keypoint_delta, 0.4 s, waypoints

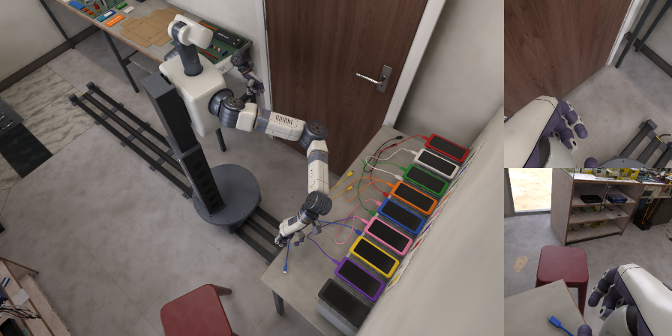R 25 1191 407, 1 92 -38, -100 0 -1, 13, tips 17 27 107, 18 67 108, 6 43 75, -10 40 66, -22 39 60. L -114 1263 1285, -14 74 -66, -81 -46 -35, 14, tips 17 -26 106, 17 -67 108, 7 -43 74, -10 -40 66, -21 -39 60. Base. Camera 2104, -9 84 54, 99 10 0

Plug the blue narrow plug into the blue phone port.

R488602461490502501499502505t500500500i499500500m500500500r500500499l500500500 L500500500497498499504502502t500501501i500500500m500500500r500500500l501500499 B500500500
